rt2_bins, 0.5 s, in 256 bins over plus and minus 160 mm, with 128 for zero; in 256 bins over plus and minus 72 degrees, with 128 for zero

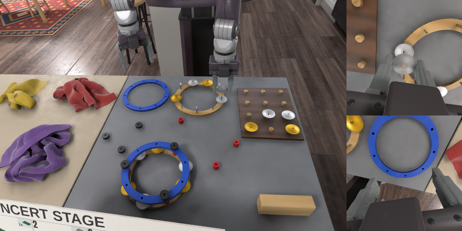R 314 -227 150, 0 1 -100, 43 -90 -1, 94. L 368 93 72, 0 0 -100, -1 -100 0, 41. Base. Camera 1015 57 592, -68 -17 -71, -14 98 -10

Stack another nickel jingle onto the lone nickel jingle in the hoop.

0 128 128 128 128 128 128 0 128 128 103 128 128 128 154 128 128 128
